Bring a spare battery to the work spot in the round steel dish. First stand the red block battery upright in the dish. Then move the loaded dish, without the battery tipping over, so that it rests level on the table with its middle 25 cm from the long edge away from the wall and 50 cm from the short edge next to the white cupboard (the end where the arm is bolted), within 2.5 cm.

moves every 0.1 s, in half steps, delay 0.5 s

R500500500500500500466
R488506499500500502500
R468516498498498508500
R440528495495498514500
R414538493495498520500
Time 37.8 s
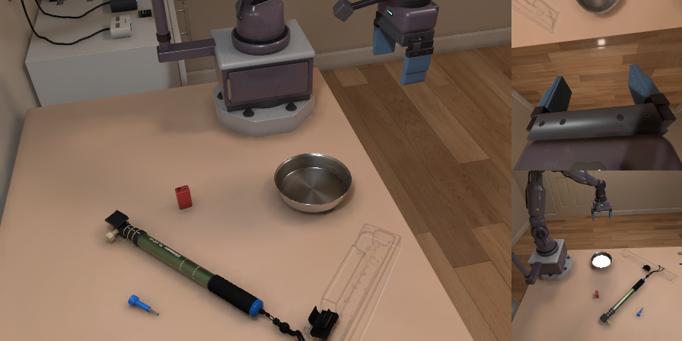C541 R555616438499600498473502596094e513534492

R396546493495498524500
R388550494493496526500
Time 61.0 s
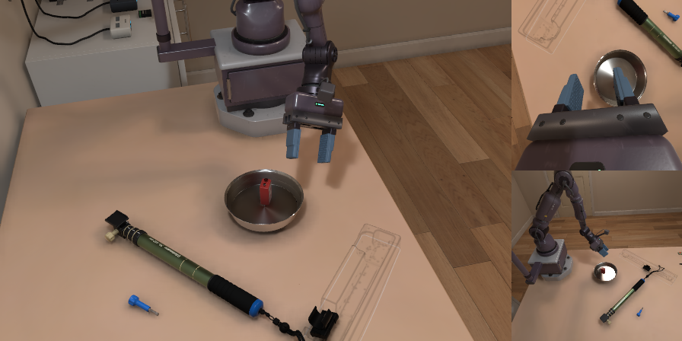C541 R518653425485571431406469488050e507546466

hold
hold
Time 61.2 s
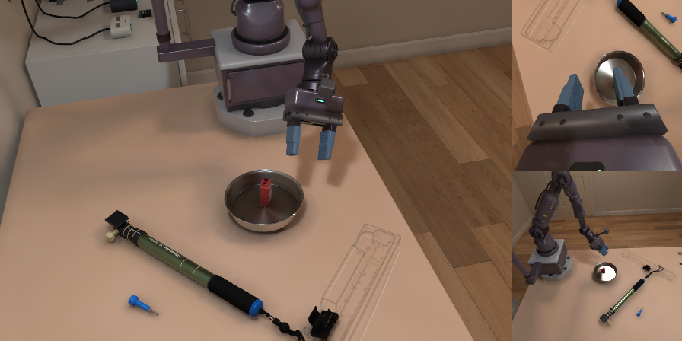C541 R518653425485571431406469488050e507546466

hold
hold
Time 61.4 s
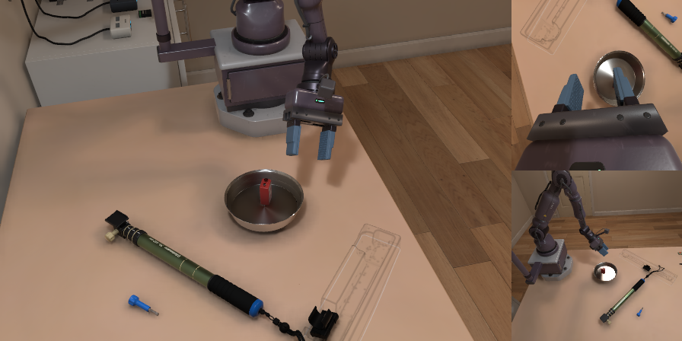C541 R518653425485571431406469488050e507546466

hold
hold
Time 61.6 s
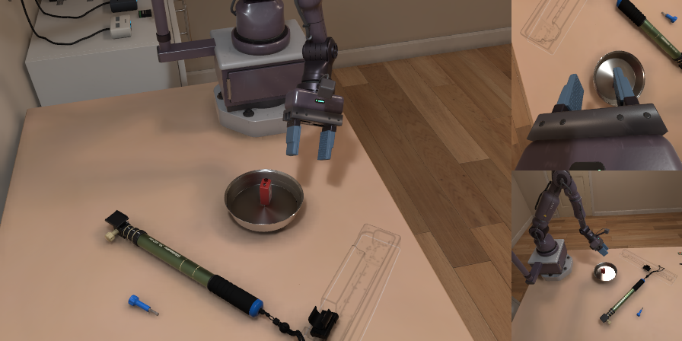C541 R518653425485571431406469488050e507546466

hold
hold
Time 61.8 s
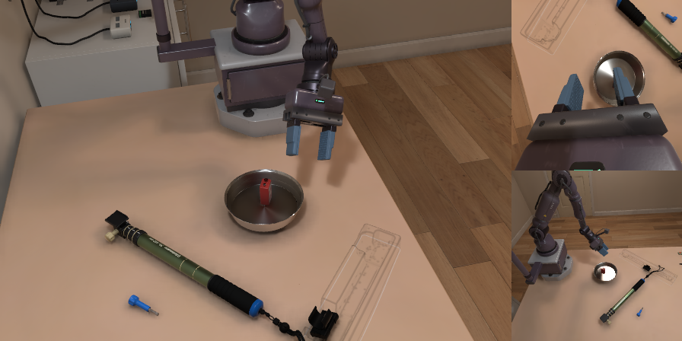C541 R518653425485571431406469488050e507546466

hold
hold
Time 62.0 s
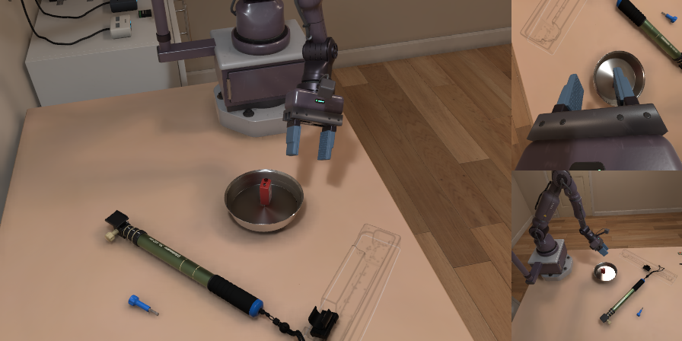C541 R518653425485571431406469488050e507546466

done
